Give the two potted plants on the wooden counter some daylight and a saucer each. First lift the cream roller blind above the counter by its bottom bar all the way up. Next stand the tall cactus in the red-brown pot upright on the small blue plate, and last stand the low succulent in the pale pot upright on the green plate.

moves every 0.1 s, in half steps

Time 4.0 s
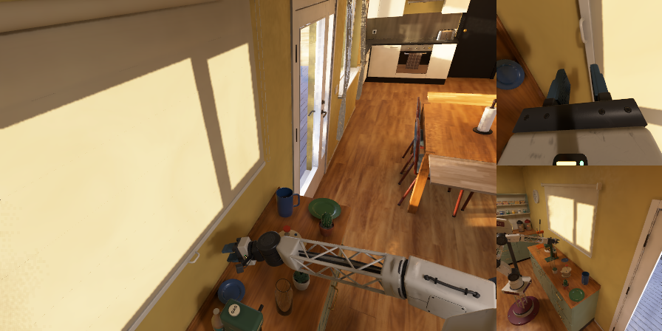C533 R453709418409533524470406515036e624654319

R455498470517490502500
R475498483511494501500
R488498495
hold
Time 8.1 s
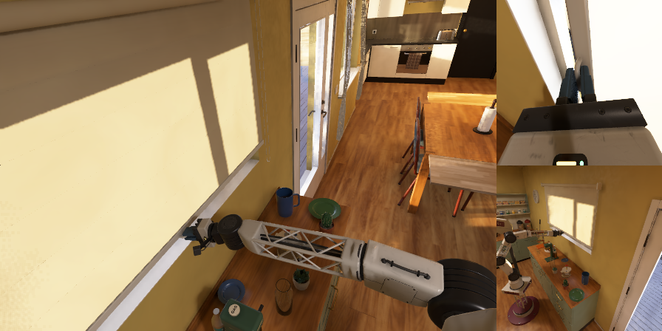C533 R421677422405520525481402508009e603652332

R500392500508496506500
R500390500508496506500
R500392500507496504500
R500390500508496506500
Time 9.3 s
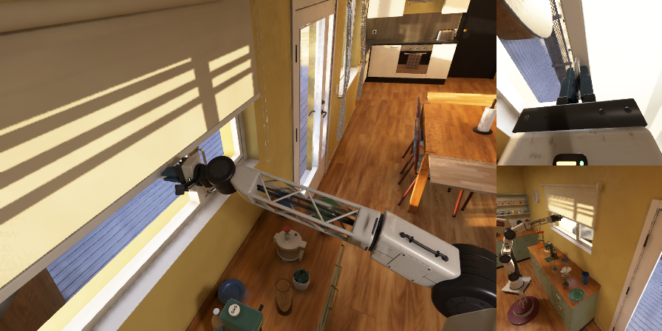C533 R421608422403503525498400501008e601640333

R498396500504498507500
R498400500504498509500
R498404500502498510500
R498406500502500510500
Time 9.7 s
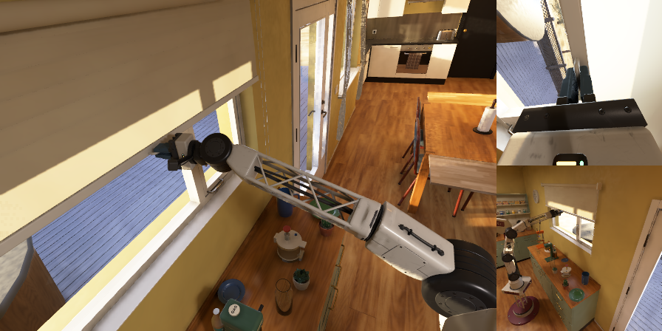C533 R421587422403498524502400499008e597639335

R498410500500500510500
R498414500501500512500
R498418500501500512500
R498420500500502510500
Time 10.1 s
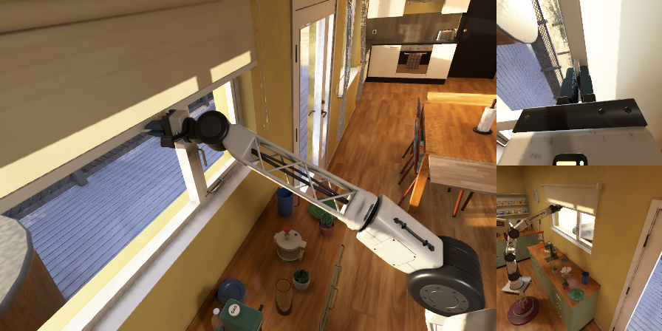C533 R421569422403494523506400497008e591639339

R498424500499502511500
R498426500499502513500
R498430500499502513500
R498434500499502511500
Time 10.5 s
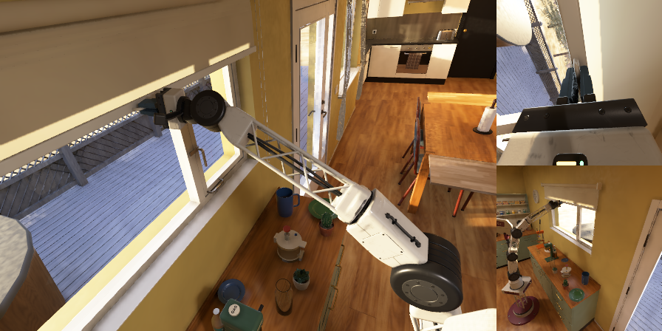C533 R421553422403490522509401495008e584641343

R498436500497504511500
R498440500497504511500
R498448500497504511500
R498460500497504511500
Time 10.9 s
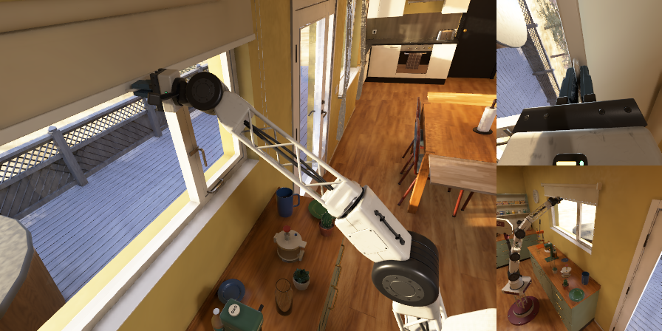C533 R421541422403487522512401495008e576643348

R498476500
hold
hold
hold
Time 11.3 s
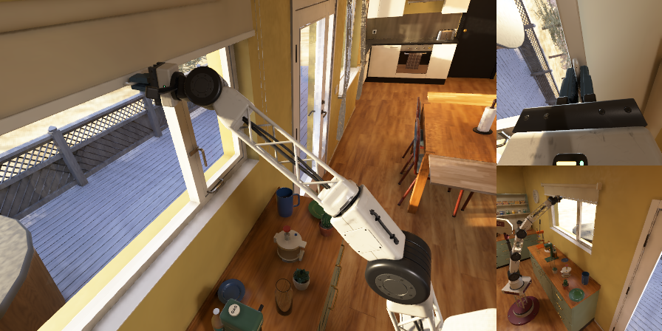C533 R421538422404485522514401494008e573644349

R498500500
hold
hold
hold
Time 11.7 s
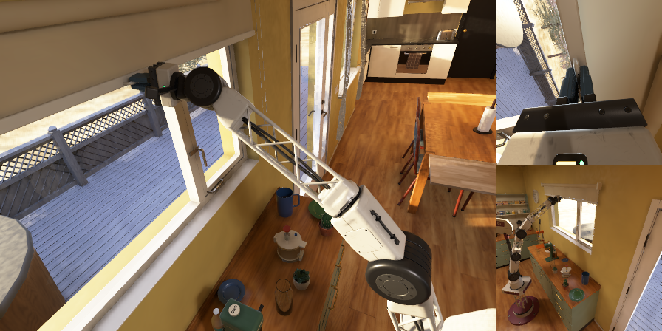C533 R421538422404485523514401493008e574644349

hold
R498500500
R498496500
R498492500
R498490500
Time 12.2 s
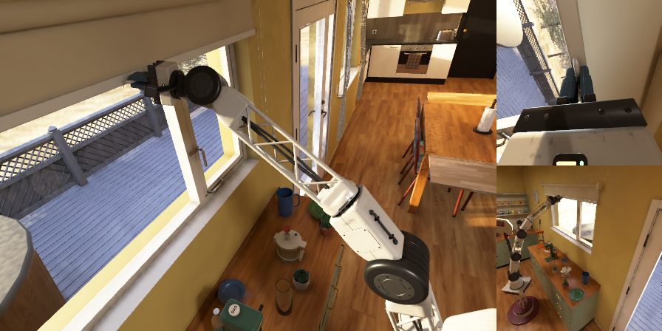C533 R421537422404485523514401494008e573644350

R498490500
R498488500
R498486500
R498488500
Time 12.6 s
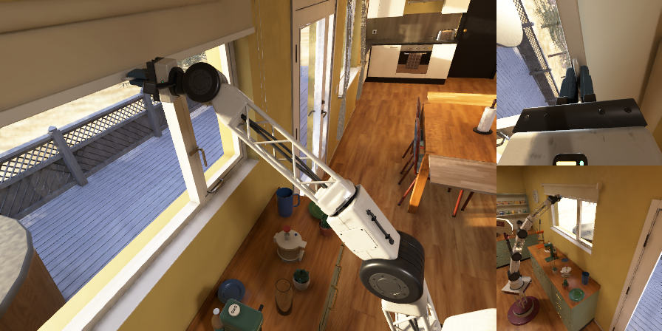C533 R421535422404485523514401494008e571645351

R500500500500500500500
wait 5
R500500500499500502532
hold
hold
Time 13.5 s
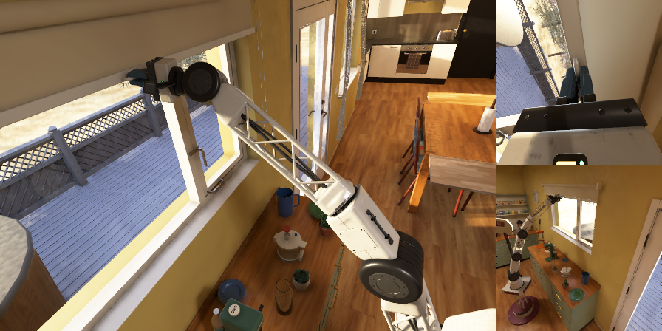C533 R421535422404486523513401493008e570645351

hold
hold
hold
hold
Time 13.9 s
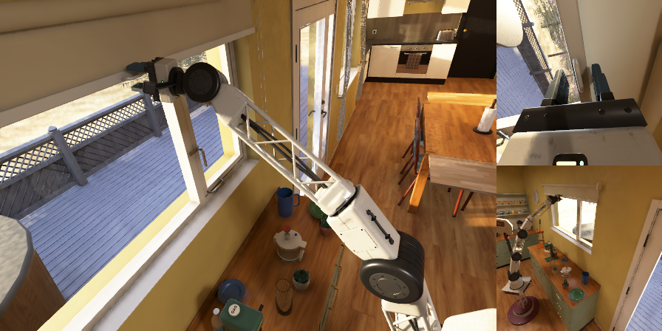C533 R421535422404485523514401494040e571645351

hold
R504500499
R521502495
R543504490
R565506486
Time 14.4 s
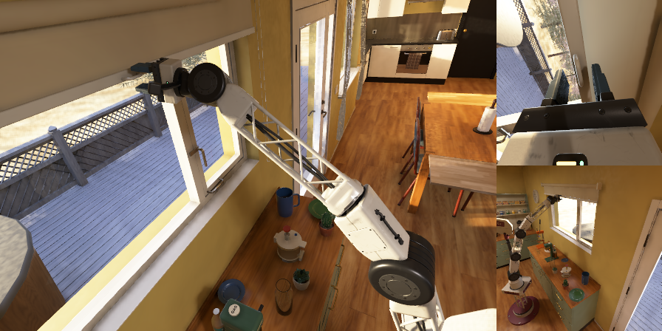C533 R425535421404485523514401494040e577643347

R574520492497500497540
R576540506492502494540
R571560522488504493540
R561580539483504490540
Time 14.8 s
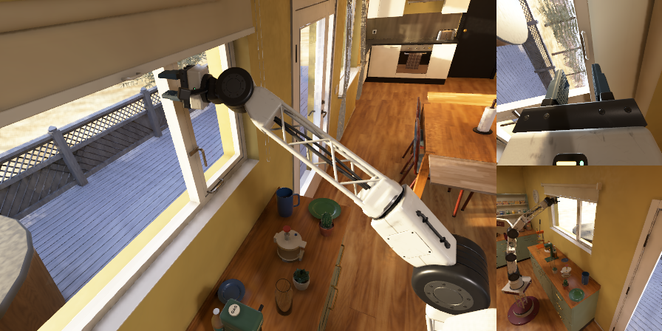C533 R441544423404489525511401498041e597637338

R554586544481504488540
R549592550481504488538
R551590547481504488500
R551592549481506488500
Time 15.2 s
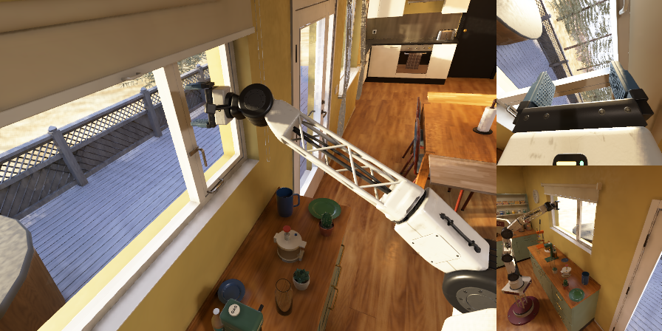C533 R452563432404500529504401512094e609635332

R549592550479508489500
R549590548479508489500
R551590549479508489500
R551590549479508489500
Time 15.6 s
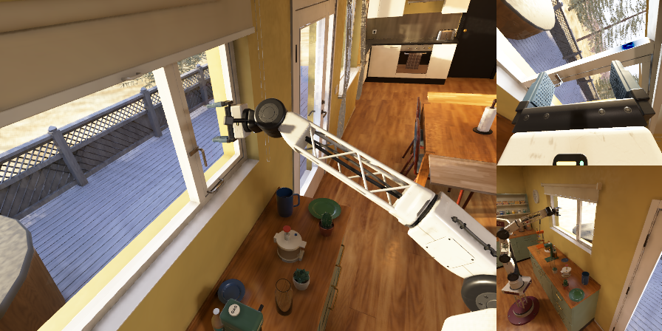C533 R463583443406512533498404528094e616635327

R551590547479508491500
R549592550479510491500
R551590549479512491500
R553590547479512491500
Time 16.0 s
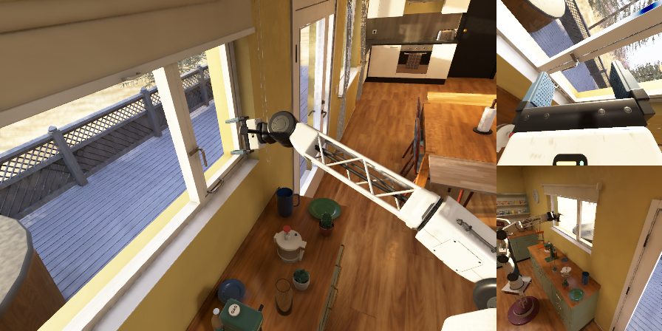C533 R474602453410523537494410542094e620635324

R551592549479512491500
R551590549480512493500
R551592549478514493500
R551590549478516493500
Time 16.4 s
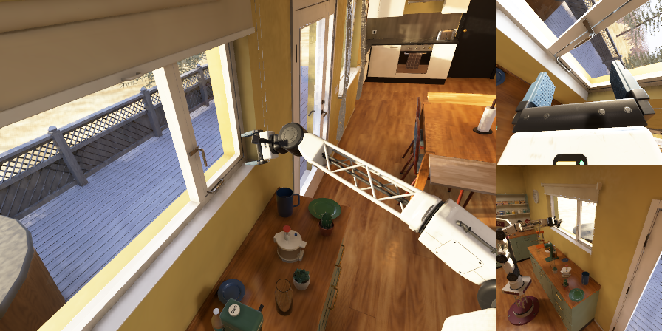C533 R486622464415534540494418557094e622636322

R551590549480516495500
R551590547480516495500
R553590547480516495500
R553590547481518497500
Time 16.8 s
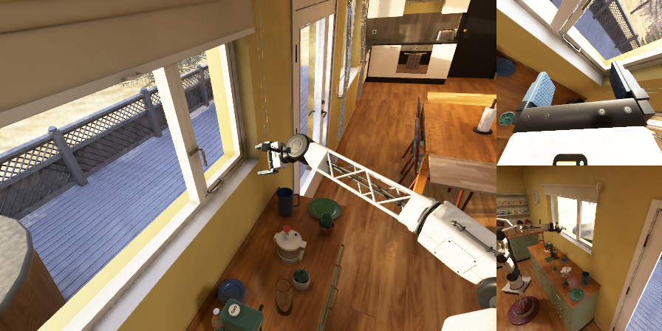C533 R497641474421543544499428569094e622636322

R553590549481518497500
R553590547481518497500
R554592544481518497500
R556590542481520498500
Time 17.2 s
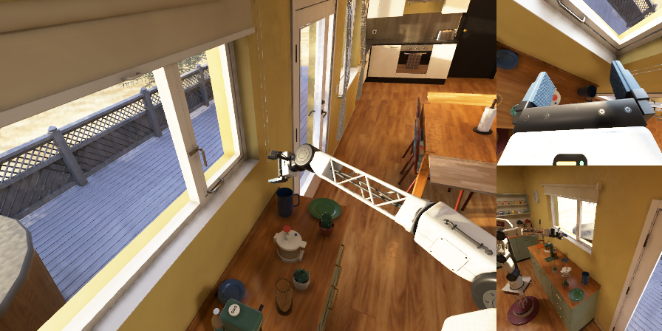C533 R508661484428551547507438578094e621637324

R559590539482520500500
R562588534482520502500
R563588530484520502500
R566590525486520503500
